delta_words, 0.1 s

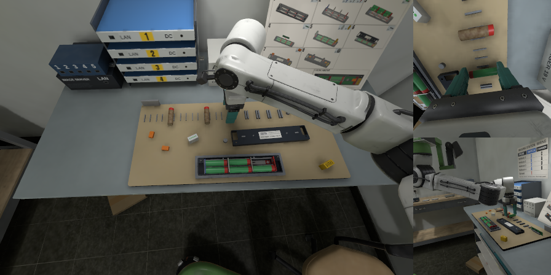R 75 427 298, 0 100 0, -6 0 100, 64. Base. Head 18 65. Camera 471, 0 91 42, 100 0 0

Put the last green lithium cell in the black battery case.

R right 8 up 24 near 16 tipnear 1 ccw 9 close 3 B500500500
